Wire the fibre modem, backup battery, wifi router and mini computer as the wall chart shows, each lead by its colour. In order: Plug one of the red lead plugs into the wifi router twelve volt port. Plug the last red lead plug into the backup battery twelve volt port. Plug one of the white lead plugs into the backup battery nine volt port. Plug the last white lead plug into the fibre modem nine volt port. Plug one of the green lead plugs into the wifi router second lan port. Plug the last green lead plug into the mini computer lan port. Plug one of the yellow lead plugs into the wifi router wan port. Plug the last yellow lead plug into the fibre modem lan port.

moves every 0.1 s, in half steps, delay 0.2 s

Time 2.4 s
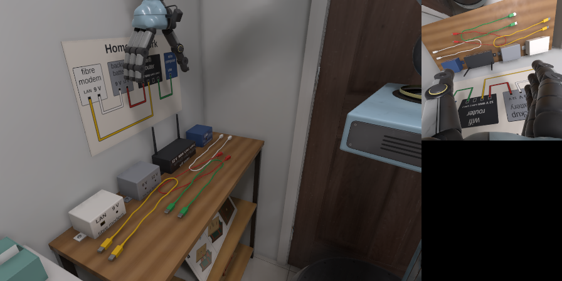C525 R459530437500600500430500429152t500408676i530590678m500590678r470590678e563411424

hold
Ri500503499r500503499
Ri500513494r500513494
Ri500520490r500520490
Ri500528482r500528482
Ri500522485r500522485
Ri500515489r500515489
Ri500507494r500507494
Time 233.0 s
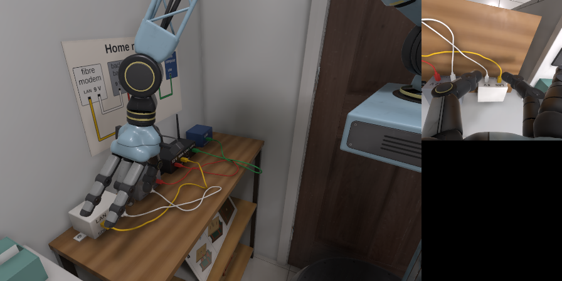C525 R453589374483598494462488408043t500466676i530625657m500533678r470625657e532427389

R587420533519508513500t500487500m500512500e611424436
R585422535518508511500t500488500m500512500
R581424533515508511500t500488500m500512500e611440460
R574432531512506508500t500488500m500512500
R565440529510504505500t500487500m500512500
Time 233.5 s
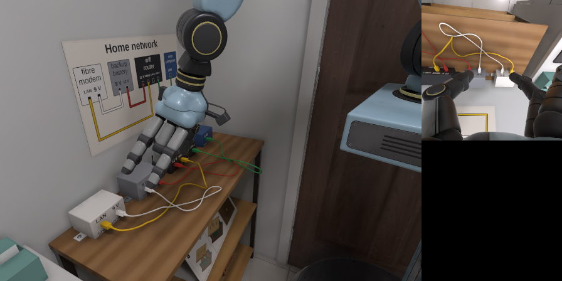C525 R475570383471595509457496410078t500448676i530625657m500550679r470625657e558407375

R550454521507502502500t500487499m500512499
R534466515506502500500t500487499m500512499
R519482510t500487500m500511500
Rt500488500m500511500
Rt500489501m500511500
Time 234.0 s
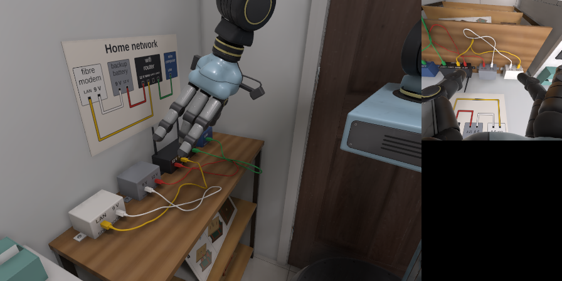C525 R490556389467593516454499411114t500431676i530625657m500568678r470625657e579397373

Rt500488500m500511500
Rt500490501m500512500
Rt500490500
hold
Rt500497499
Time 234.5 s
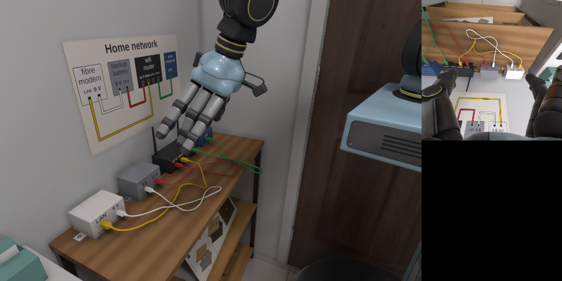C525 R491555389467593517454500411150t500413676i530625657m500587678r470625657e580397372

hold
hold
hold
hold
hold
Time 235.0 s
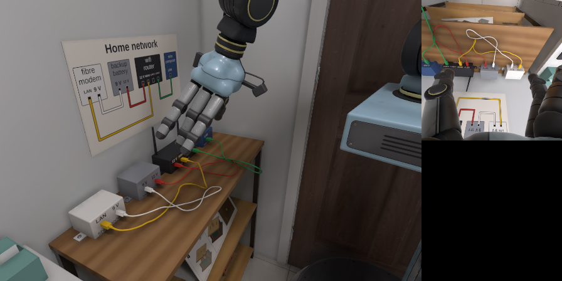C525 R491555389467593517454500411152t500408676i530625657m500591678r470625657e580397372

hold
hold
hold
hold
hold
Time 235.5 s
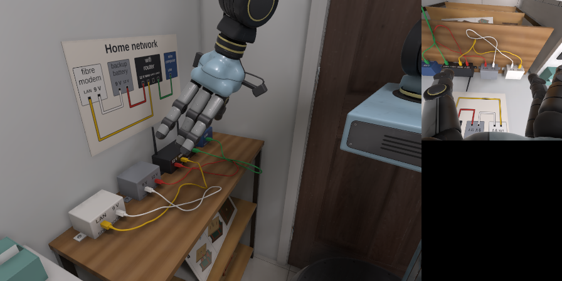C525 R491555389467593517454500411152t500407676i530625657m500591678r470625657e580397372

hold
hold
hold
hold
hold
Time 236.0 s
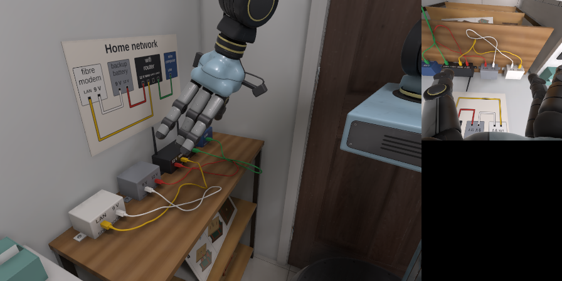C525 R491555389467593517454500411152t500407676i530625657m500591678r470625657e580397372

done
